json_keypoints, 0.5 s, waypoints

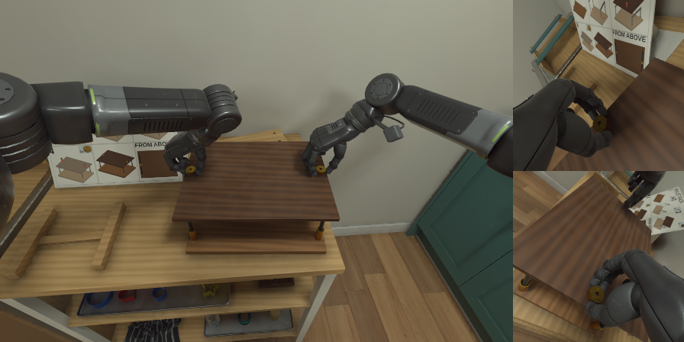R 537 -165 692, -1 0 -100, -1 100 0, 22, tips 15 29 125, 24 65 126, 6 66 125, -10 40 66, -22 39 60. L 537 167 693, 0 1 -100, -28 -96 -1, 23, tips 15 -28 124, 24 -66 125, 7 -66 126, -10 -40 66, -22 -39 59. Base. Head 0 44. Camera 78 -1 1127, 72 0 -69, 0 -100 0
{"right": {"points": [537.9, -165.7, 811.6, 537.4, -186.4, 691.6, 536.9, -144.5, 691.7], "thumb": [15.3, 28.6, 124.9], "index": [23.6, 65.3, 125.6], "middle": [6.4, 65.8, 125.4], "ring": [-9.9, 40.5, 65.6], "little": [-21.5, 38.8, 59.6]}, "left": {"points": [536.5, 166.2, 812.8, 530.6, 146.5, 692.7, 542.4, 187.4, 692.9], "thumb": [15.5, -28.3, 124.4], "index": [23.7, -65.7, 125.1], "middle": [6.6, -66.0, 125.7], "ring": [-9.8, -40.1, 65.8], "little": [-21.6, -39.1, 59.2]}, "base": [0.0, 0.0, 0.000], "head": [0.002, 0.761]}

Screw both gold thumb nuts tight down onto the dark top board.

{"right": {"points": [536.7, -165.3, 812.6, 531.8, -175.2, 692.5, 541.3, -154.6, 692.6], "thumb": [17.4, 53.1, 115.9], "index": [22.2, 52.9, 121.8], "middle": [5.4, 54.7, 120.5], "ring": [-9.9, 40.5, 62.6], "little": [-20.5, 38.8, 56.6]}, "left": {"points": [535.3, 167.1, 813.7, 526.7, 160.1, 693.7, 543.6, 174.1, 693.7], "thumb": [17.8, -58.6, 112.4], "index": [21.9, -51.2, 120.4], "middle": [5.6, -50.1, 118.1], "ring": [-9.8, -40.1, 63.3], "little": [-20.6, -39.1, 57.2]}, "base": [0.1, -0.1, 0.000]}
